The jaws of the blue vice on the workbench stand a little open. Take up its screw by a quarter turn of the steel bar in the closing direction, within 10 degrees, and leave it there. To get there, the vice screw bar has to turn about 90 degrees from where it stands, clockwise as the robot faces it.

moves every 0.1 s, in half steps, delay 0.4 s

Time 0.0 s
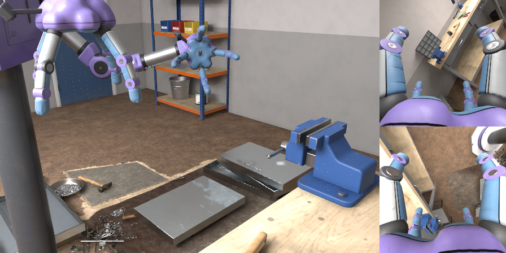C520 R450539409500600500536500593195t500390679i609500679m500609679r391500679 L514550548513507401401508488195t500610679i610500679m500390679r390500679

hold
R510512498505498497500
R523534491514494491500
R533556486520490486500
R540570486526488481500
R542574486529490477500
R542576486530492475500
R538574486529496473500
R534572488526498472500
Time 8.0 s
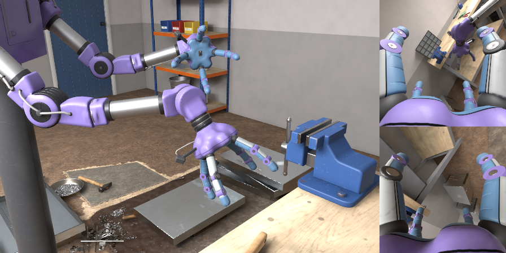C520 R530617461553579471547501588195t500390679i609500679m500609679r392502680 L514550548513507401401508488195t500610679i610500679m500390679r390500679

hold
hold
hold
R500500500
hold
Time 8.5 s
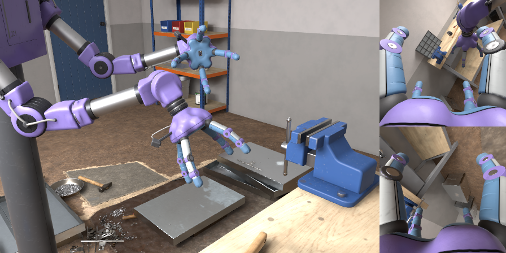C520 R516611468553579471547501588195t500390679i609500679m500609679r391500679 L514550548513507401401508488195t500610679i610500679m500390679r390500679

hold
hold
hold
hold
hold
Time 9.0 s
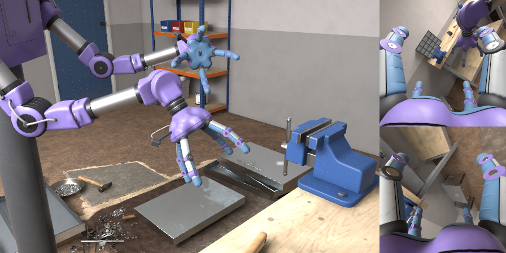C520 R516611468553580470547502588195t500390679i609500679m500609679r391500679 L514550548513507401401508488195t500610679i610500679m500390679r390500679

hold
hold
hold
hold
hold
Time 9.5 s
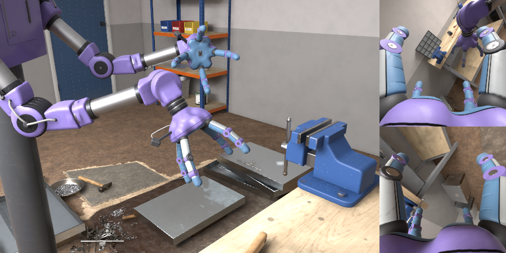C520 R516611468553580470547502588195t500390679i609500679m500609679r391500679 L514550548513507401401508488195t500610679i610500679m500390679r390500679

done
